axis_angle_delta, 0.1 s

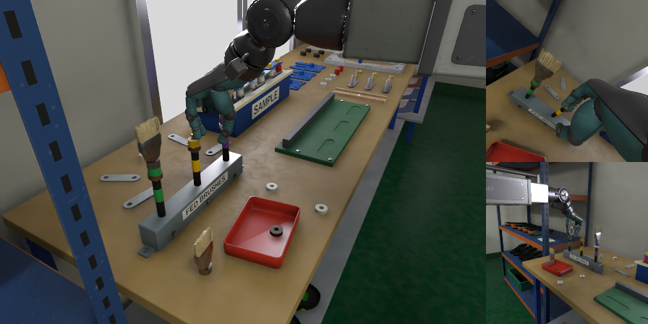R 704 82 195, 0 1 -100, 100 0 0, 32, tips 15 24 122, 23 70 123, 6 71 123, -9 31 78, -18 32 70. Camera 382 533 480, 42 -74 -53, -87 -49 0

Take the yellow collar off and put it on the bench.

position: 3.0 -2.0 1.2; rotation: -0.79 -0.58 -0.22 0.3; thumb: 0.0 0.0 0.0; index: 0.0 0.0 0.0; middle: 0.0 -0.1 0.0; ring: 0.0 0.0 -0.1; little: 0.0 0.0 0.0
